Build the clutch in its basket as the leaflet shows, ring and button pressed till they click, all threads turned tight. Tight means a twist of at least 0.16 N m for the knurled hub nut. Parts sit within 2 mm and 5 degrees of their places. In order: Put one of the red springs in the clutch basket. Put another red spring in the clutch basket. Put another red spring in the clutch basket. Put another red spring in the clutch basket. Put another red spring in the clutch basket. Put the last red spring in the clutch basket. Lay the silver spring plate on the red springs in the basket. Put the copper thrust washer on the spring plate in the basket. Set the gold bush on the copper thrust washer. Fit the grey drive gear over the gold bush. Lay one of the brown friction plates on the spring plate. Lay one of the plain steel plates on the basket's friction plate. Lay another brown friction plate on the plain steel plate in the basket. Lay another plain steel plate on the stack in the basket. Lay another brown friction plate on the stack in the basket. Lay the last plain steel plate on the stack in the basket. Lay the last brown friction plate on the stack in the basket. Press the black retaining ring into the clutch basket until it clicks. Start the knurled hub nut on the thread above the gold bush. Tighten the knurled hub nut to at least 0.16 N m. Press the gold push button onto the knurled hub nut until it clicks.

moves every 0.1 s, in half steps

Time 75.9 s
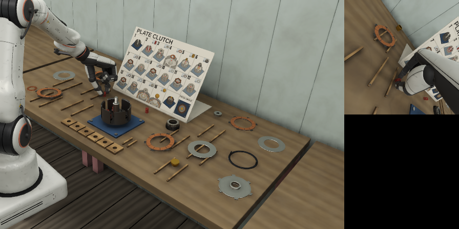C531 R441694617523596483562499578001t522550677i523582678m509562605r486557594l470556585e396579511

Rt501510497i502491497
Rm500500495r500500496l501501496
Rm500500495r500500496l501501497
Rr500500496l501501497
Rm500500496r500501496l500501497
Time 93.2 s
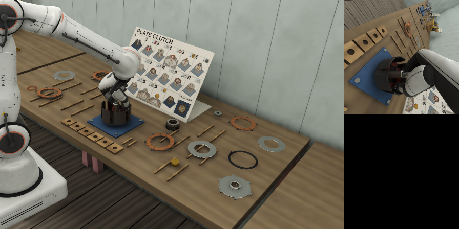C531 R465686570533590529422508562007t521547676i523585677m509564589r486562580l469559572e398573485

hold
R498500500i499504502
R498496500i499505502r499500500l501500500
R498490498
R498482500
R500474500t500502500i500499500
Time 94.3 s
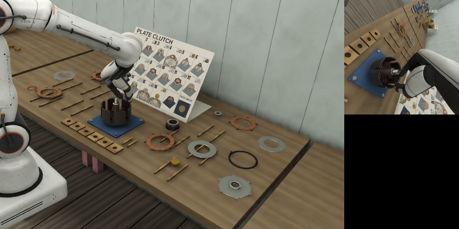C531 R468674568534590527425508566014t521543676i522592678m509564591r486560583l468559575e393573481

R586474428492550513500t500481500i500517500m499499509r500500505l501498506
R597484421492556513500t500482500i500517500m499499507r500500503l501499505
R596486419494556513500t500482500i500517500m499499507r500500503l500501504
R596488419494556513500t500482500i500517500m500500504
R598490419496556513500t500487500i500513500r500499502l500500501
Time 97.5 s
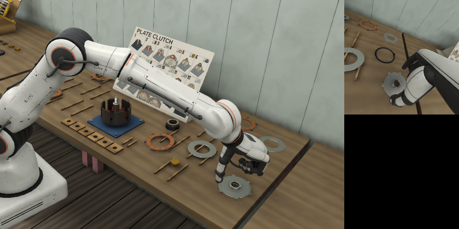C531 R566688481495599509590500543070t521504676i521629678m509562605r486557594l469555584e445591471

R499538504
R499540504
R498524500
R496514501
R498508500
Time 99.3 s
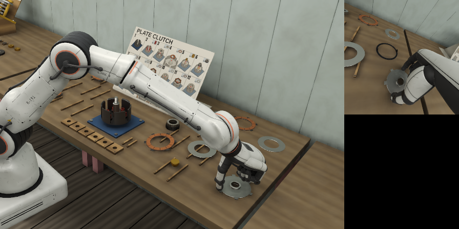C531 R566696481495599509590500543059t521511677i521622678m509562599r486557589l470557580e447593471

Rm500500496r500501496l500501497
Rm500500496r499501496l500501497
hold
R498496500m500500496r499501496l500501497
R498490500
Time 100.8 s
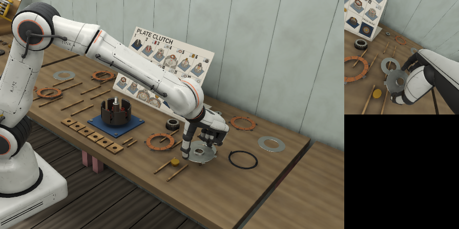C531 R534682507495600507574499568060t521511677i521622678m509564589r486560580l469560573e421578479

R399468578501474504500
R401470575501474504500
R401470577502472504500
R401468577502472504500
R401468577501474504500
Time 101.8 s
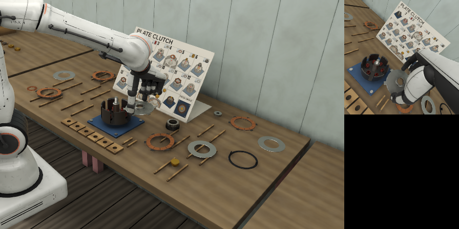C531 R480666548491600503534501594060t521511677i521622678m509564589r486560580l469560573e387573479

R403470575502474502500
R412474568502476504500
R432492553502482504500
R456510534502488504500
R480512517
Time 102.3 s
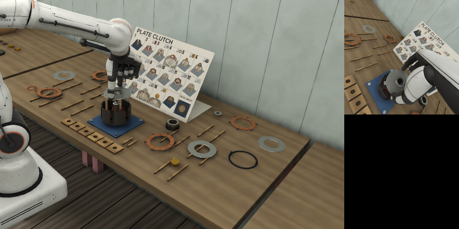C531 R460664564490600500515501599060t521511677i521622678m509564589r486560580l469560573e383573475

R495506505502498502500
hold
hold
hold
hold
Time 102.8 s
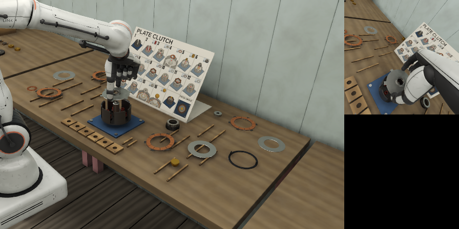C531 R459665565490599501514500599060t521511677i521622678m509564589r486560580l469560573e384573475

hold
R502498498
hold
R502498498
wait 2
R502510498500502502500
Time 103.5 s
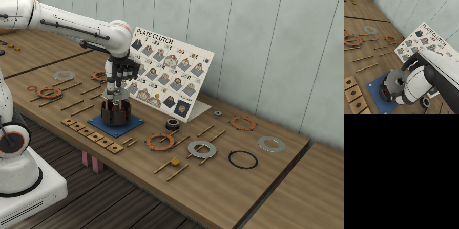C531 R459665565490599501514500599060t521511677i521622678m509564589r486560580l469560573e384573475

R502524498501502506500
R502536498
R500536500
R498528500
R500518498
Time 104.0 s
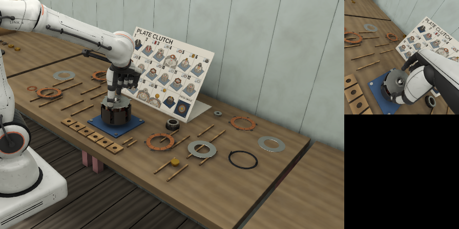C531 R459673565487599501515501599060t521511677i521622678m509564589r486560580l469560573e387573478

R500514498
R500514498
R500510500
hold
hold
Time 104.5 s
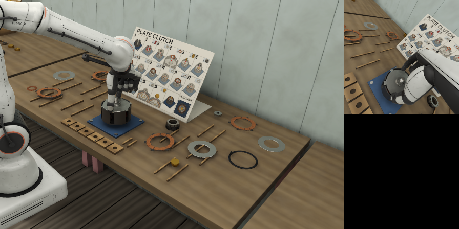C531 R459677565487599502515500599060t522511677i521622678m509564589r486560580l469560573e389573478

hold
R500500498t500518499i501483499m500500501
Rt500509500i500492500m500499507r500498503l501499502
Rt500499500i500501500m500497511r500498509l501498506
R500496500t500495500i500505500m500500509r500498512l501497507
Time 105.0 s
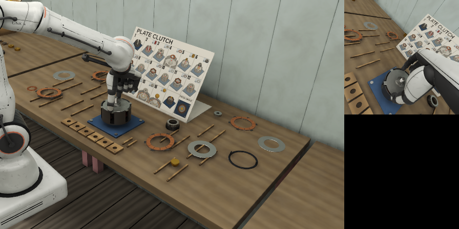C531 R459677565487599502515500599060t521511677i521622678m509562596r486558583l469558575e388573478

R500494500t500494500m500500509r500499509
R500490498m500500506r500499506l500499502
R500482498t500499500l500500502
R494476501t500503500i500497500l501499504
R468480516500496500500t500509500i500492500l501499504
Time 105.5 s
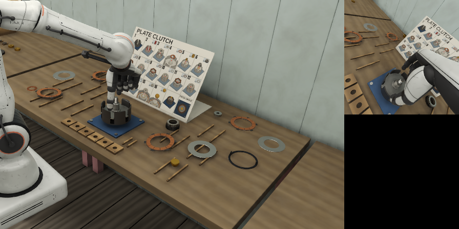C531 R459673565487599502515500599066t521506677i521626678m509562605r486557594l470556582e387573477

R438490536500490500500t500512500i500488500
R416500549500486500500t500511500i500488500
R404502555500486500500t500510500i500488500
R399500557502484500500t500509500i500488500
R395500560502484502500t500509500i500488500
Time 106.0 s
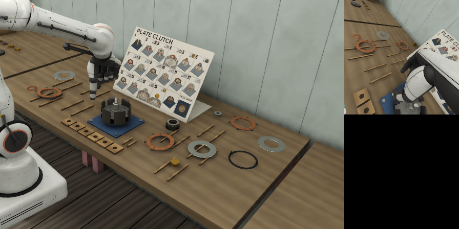C531 R437672578488599499503501600041t521523677i521607678m509562605r486557594l470555584e385574473

R397504560502486502500t500509500i500495500
R395506560502484502500t500503500i500499500
R397508558504484501500t500503499i500494499m500500499r500501499l500500499
R395512560504484503500t500501500i500497500m500501500l500500501
R397514560502486504500t500502500l500500501
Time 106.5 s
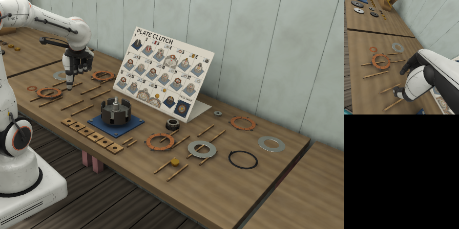C531 R411674593489599497489502599029t521530676i522600678m509561605r486557594l470555584e389573475

R399516559502486502500t501510499i501492499m500500498r500500497l500501498
R399520557504484501500t500503500i500499500m500500501r500500501l501500500
R399524557504484503500t500506499i500494499m500500499r500500499l501500499
R399524557504486503500t499497501i499504501m500500502r500500502l500500501
R399524557504486501500i499503500
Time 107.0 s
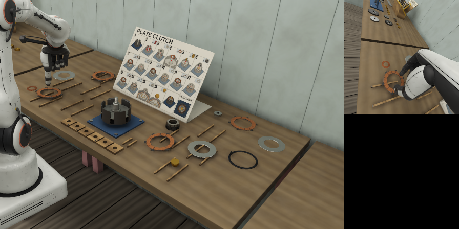C531 R381681611489599495474502596021t522537676i522595678m509562604r486557593l470555584e392574490

R402524555504486501500l500500501
R410524552502488504500t500499500
R429520541502490504500
R449516529504492503500
R474510514
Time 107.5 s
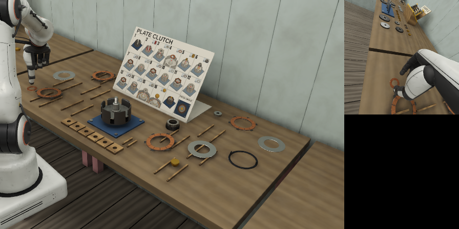C531 R360687623490599494463502593025t521534677i521599678m509562606r486557594l470555585e390577506

hold
hold
hold
hold
R503522496
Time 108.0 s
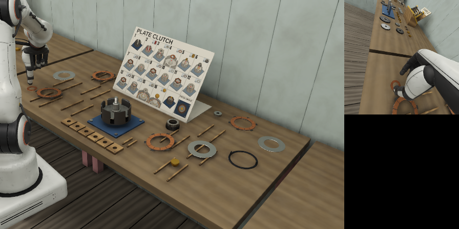C531 R358688624489599496463500593025t521534677i521599678m509562606r486557594l470555585e389577507

R507542491
R505542493
R502526498
R502516498
R501508496
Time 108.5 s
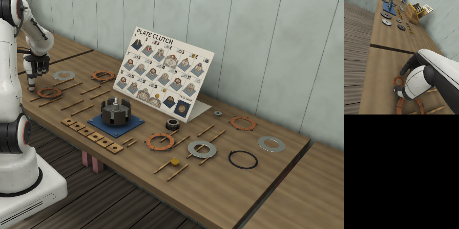C531 R359696623489599495463500593025t521534677i521599678m509562606r486557594l470555585e389578510

R502504498
R500504498t500503500i500498500
Rt500505500i500496500
R500504498500500500500i500496500
Rt500505500i500496500
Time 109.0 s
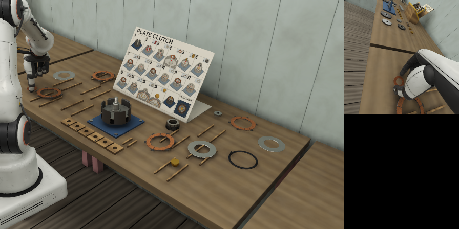C531 R359696623489599495463501593022t521535677i522596678m509562605r486557594l470555585e389578510

Rt500506500i500496500
R500504498i500496500
Rt500507499i500495500
Rt500507499i500495500
Rt500507499i500495500
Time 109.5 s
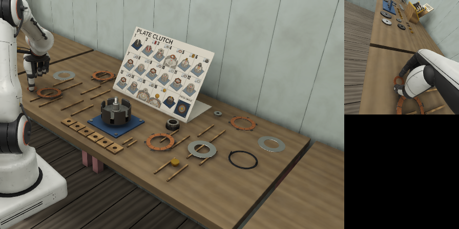C531 R359696623489599495463501593015t522540677i522590678m509562605r486557594l470555585e389578510

Ri500495500
Rt500504500i501495500
Rt500503500i501494500
Rt500504500i501493499
Rt500499500i500494500
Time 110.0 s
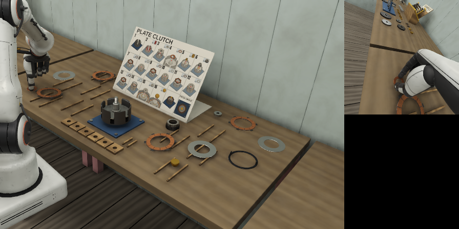C531 R359696623489599496463500593007t522545677i523585679m509562605r486557594l470555585e389578510

Rt500503499i500495498m500500499r500500499l500500499
Rt500507498i501492497m500500496r500500496l500501497
Rt501511497i502490496m500499495l501501496
Rm500500495r500500496l501501496
Rm500500495r500500496l501501496
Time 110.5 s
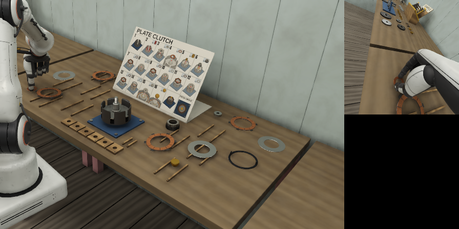C531 R359696623489599496463500593007t522545677i523584678m509561601r486557590l470556581e389578510

Rm500500495r500500496
Rm500500496r499501496l501501497
Rm500500496r499501496l500501497
R501500496m500500496r500501496l500501497
R501494496
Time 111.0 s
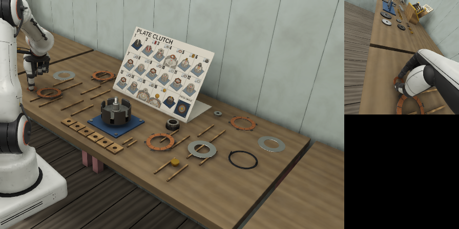C531 R359696623489599495463500593007t522544677i523584678m509562593r486558583l469558575e389578510

R500482498m500501496r500501497l500501497
R506470497
R530464482m500501497r499502498l500501498
R560464464
R582462451
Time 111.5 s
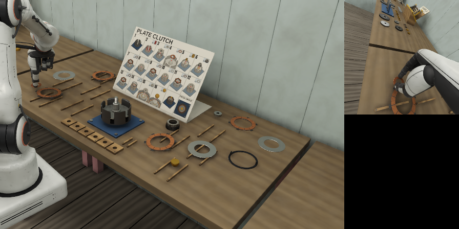C531 R368688618489599496463500593008t522544677i523584678m509563589r486560580l469560573e391576503

R594460444m500501500r500502499
R599460441
R599462441
R601462441
R601464441
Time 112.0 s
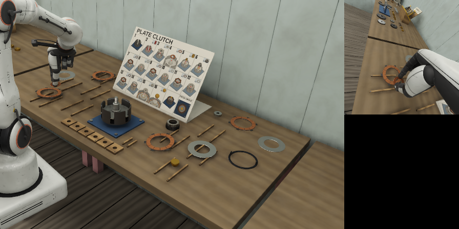C531 R394678602488599497463498593008t522544677i523584678m509564589r486561580l469560572e393573486

R603466440
R605468438
R605472438
R605474440
R605478440
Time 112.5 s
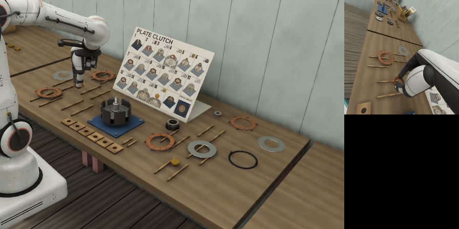C531 R422670586488599497463498593008t522544677i523584678m509564589r486561580l469560572e391573480

R607480438
R605482438
R605484438
R603486438
R596488443
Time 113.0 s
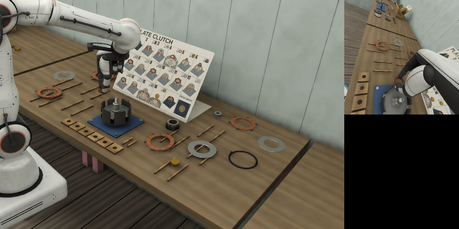C531 R450665570488599497463498593008t522544677i523584678m509564589r486561580l469560572e395573483

R577492456
R556496469
R528500484
R509502493
hold
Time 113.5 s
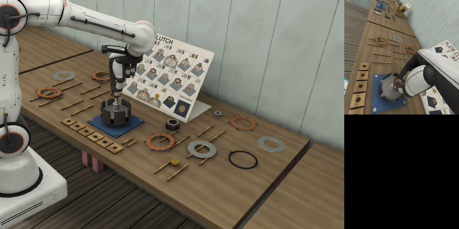C531 R460665564488599496463500593008t522544677i523584678m509564589r486561580l469560572e400574486

R500500500
R500500500
hold
hold
R498510500500500498500
R499522504
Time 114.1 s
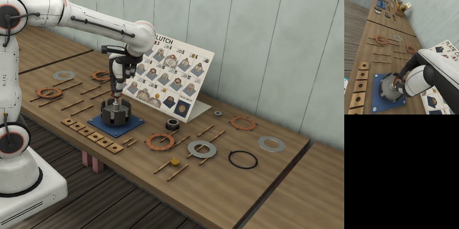C531 R460666564489599495463500593008t522544677i523584678m509564589r486561580l469560572e400574486

R499532504
R500536500
R500530498
R500518498
R500510498
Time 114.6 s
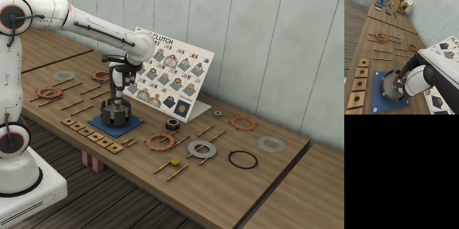C531 R460674565489599495463501593008t522544677i523584678m509564589r486561580l469560572e403574487

R498506498
hold
hold
hold
R500500498t501510498i501491497m500500501r500499501l501499501
Rt500504499i500497499m500500503r499500504l500500503
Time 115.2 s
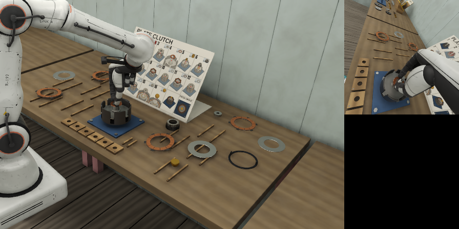C531 R459675565489599495463501593008t522544677i523584678m510564589r486561580l469559572e403574487

Rt500499500i499505500m499499508r500495508l502496507
Rt500497500i499507500m499498509r500498507l501497510
Rt500496500i499508500
Ri499504500m500500503r500500503l500499505
Rt500499500i499501500m500500503r500500503l500500502
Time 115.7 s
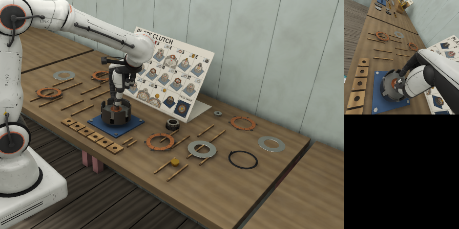C531 R459675565489599495463501593014t521541677i522592678m509562599r486558589l470556583e403574487

Rm500500503r500500503
R500498500m500500503r500500503
Rm500500503
R500496498m500500503r500499502
R500492498m500500503
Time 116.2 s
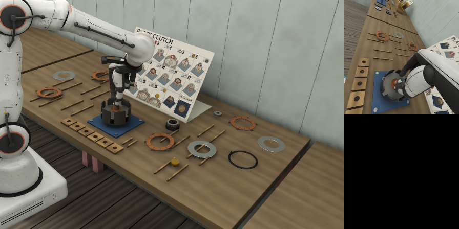C531 R460674565489599495463501593015t521541677i521592678m509562604r486557593l469556584e403574488

R500484498i501499500m499500502
R498476498
R495464511500498498500t500495500i500505500
R492448531499496492500t500492500i500508500
R482448563498492486500
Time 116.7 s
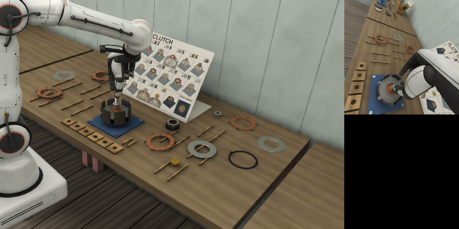C531 R459665570494600495461503592023t521535677i522597678m508562606r486557594l469556584e400574486

R472468596499488478500
R468486615499488476500
R469492621501492476500
R471498623505502479500
R475502622510514483500
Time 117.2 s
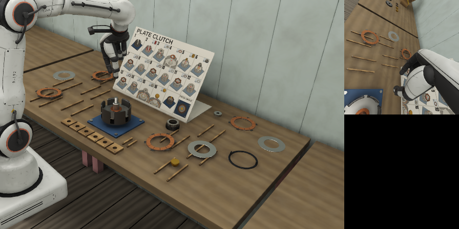C531 R452662602514599492459513590026t521533677i523599678m508562606r486557594l469556584e403575495

R479506622512524486500i499501500m501500500
R479510622513534488500
R485514615513538490500
R486514611515540492500
R489516604515540492500
